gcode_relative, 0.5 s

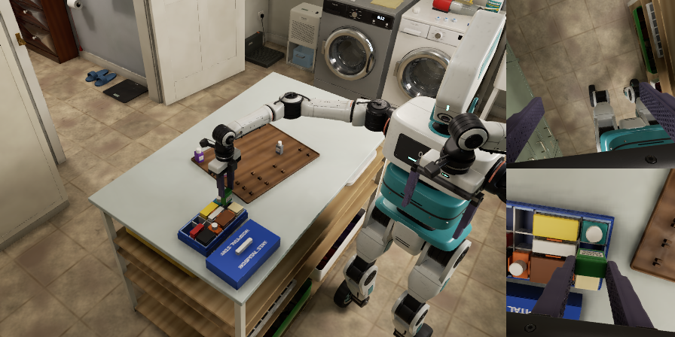R 506 -533 131, 0 0 -100, -98 -19 0, 41. L 412 156 483, 0 0 -100, 0 -100 0, 128. Base. Camera 1220 378 1259, -51 -55 -66, -74 67 1

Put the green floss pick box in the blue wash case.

T1 G91 G1 X-0.1 Y-0.3 Z-12.6 A0.0 B0.0 C0.0 S30.7
